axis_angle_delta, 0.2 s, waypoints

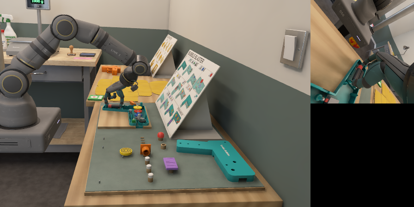R 407 145 49, 2 25 -97, -99 16 2, 29, tips 12 11 104, 13 68 105, 5 38 53. Base. Camera 451 -1063 442, 11 95 -30, 99 -9 5

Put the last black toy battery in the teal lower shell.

position: 0.0 -0.1 -0.5; rotation: 0.18 0.67 -0.72 0.3; gripper: 1.3; thumb: 0.2 1.2 -0.1; index: 0.1 -1.1 -0.1; middle: 0.0 0.0 0.0
base: 0.0 0.0 0.0
